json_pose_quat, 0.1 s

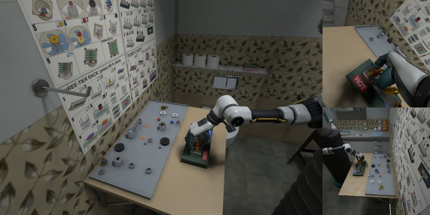R 397 -340 84, 0 -1 -100, 99 11 0, 32, tips 15 23 124, 24 70 126, 6 70 126, -10 40 63, -21 40 57. Base. Camera 497 196 638, 9 -83 -55, -100 -8 -3
{"arm": {"position": [0.397, -0.340, 0.084], "rotation": [0.005, 0.665, 0.746, -0.003], "gripper": 0.032, "thumb": [0.015, 0.023, 0.124], "index": [0.024, 0.070, 0.126], "middle": [0.006, 0.070, 0.126], "ring": [-0.010, 0.040, 0.063], "little": [-0.021, 0.040, 0.057]}, "base": [0.000, 0.000, 0.000]}

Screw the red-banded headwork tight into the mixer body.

{"arm": {"position": [0.397, -0.340, 0.085], "rotation": [0.002, 0.502, 0.865, 0.000], "thumb": [0.014, 0.023, 0.124], "index": [0.024, 0.071, 0.126], "ring": [-0.010, 0.040, 0.065], "little": [-0.021, 0.039, 0.059]}}
